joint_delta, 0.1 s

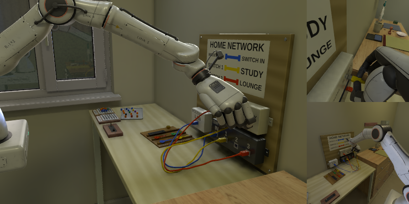R joints 15 45 72 -63 46 108, 834 -310 169, 47 -1 -88, -3 -100 -1, 0, tips 25 52 154, 26 82 156, 9 64 89, -15 61 79, -31 60 71. Torso joints 529. Base. Camera 262 -917 462, 38 89 -26, 92 -40 0

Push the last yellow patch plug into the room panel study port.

R501489518495494509499t503516493i503484492m500500500r499500500l500500500 B500500500
